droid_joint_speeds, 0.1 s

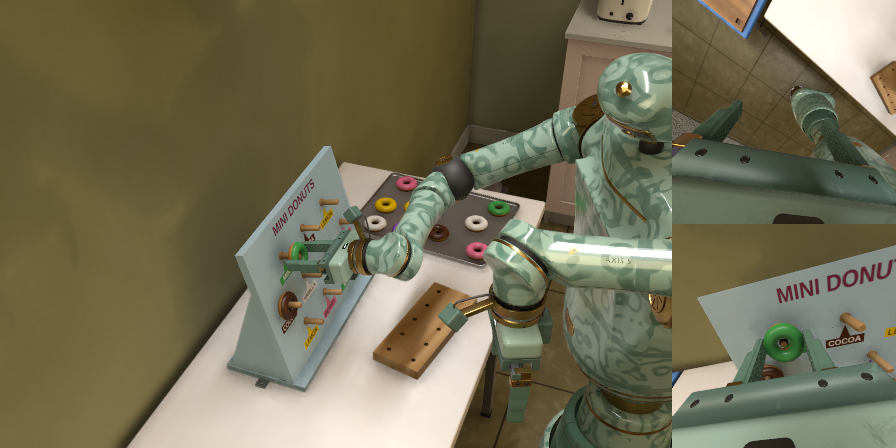R joints 70 13 -76 86 26 -115 125, 657 -109 259, 88 -40 -27, -41 -91 0, 51. L joints 11 133 6 113 164 -98 51, 359 386 434, 0 0 -100, 0 -100 0, 110. Torso joints 326. Base. Camera 567 1164 1279, 1 -80 -60, -100 1 -4

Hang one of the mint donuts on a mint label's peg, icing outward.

[0.08, 0.01, -0.07, -0.26, -0.09, 0.34, -0.08, 0.54, 0.00, 0.00, 0.00, 0.00, 0.00, 0.00, 0.00, 0.00, 0.000, 0.000, 0.000, 0.00]
